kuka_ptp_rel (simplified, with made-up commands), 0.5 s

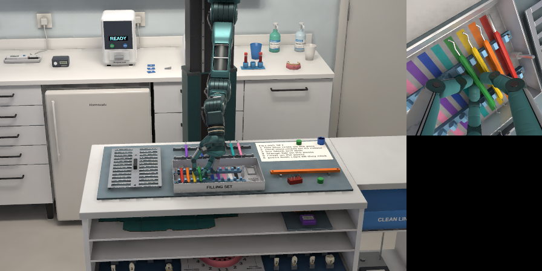R joints 22 38 67 8 -71 134, 594 -245 36, -6 -34 -94, -95 -28 16, 11, tips 0 -12 151, 16 9 153, -9 5 151. Torso joints 715. Base. Camera 2624 -856 1139, -87 26 -41, 29 96 0

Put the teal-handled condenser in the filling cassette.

PTP_REL {A1 -0.54, A2 0.37, A3 4.00, A4 -0.50, A5 -4.25, A6 1.16}
GRIP(20.5)
SET_thumb({thumb_x 0.0, thumb_y -4.8, thumb_z 1.0})
SET_index({index_x 0.4, index_y 0.5, index_z -0.8})
SET_middle({middle_x -6.3, middle_y 3.9, middle_z 1.2})
